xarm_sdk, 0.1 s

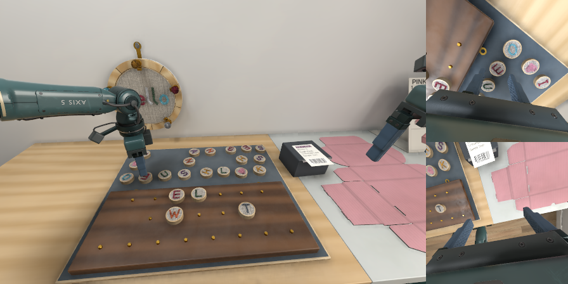R 352 -382 229, 13 -1 -99, 0 -100 1, 110. L 546 182 67, -1 0 -100, 94 35 -1, 50. Base. Camera 119 -7 413, 85 -6 -53, -7 -100 0
right.set_servo_cartesian([352.4, -382.4, 228.8, 179.3, -7.7, -0.2])
right.set_gripper_position(850)
left.set_servo_cartesian([545.8, 182.4, 67.4, -179.4, -0.3, 110.3])
left.set_gripper_position(386)
base.move(0.0, 0.0, 0.0)

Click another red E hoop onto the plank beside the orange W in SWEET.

left.set_servo_cartesian([546.2, 181.9, 60.9, -179.4, -0.3, 110.3])
base.move(-0.2, 0.0, 0.0)
